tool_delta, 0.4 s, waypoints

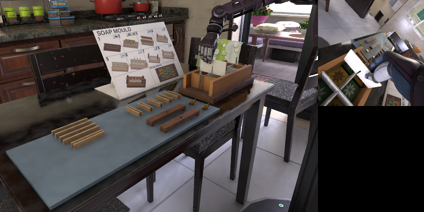R 214 270 1044, -2 100 0, -54 -1 -84, 0, tips 13 31 105, 18 45 105, 4 43 105, -10 40 102, -23 40 92. Base. Camera 1166, 0 42 91, 100 1 0

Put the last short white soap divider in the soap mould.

R501500523499501500499t503533482i498481491m501491495r501496498 B500500500
